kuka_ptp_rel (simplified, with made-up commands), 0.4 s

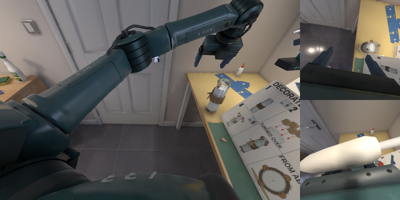R joints 110 25 -114 28 -36 56 -44, 757 -264 427, 66 45 -60, 59 -80 4, 55. L joints 96 0 -75 53 -118 97 68, 630 19 333, 39 14 -91, 33 -94 0, 95. Torso joints 474. Base. Camera 104 36 567, 65 32 -69, 44 -90 0

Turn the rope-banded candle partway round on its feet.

R: PTP_REL {A1 -1.15, A2 -1.76, A3 0.51, A4 -3.70, A5 0.51, A6 1.41, A7 -1.24}
R: GRIP(52.7)
L: PTP_REL {A1 -0.09, A2 -0.50, A3 -0.09, A4 -1.45, A5 -0.03, A6 -0.52, A7 -0.79}
SET_base({forward 14.5, left 7.6, turn_left -1.85})
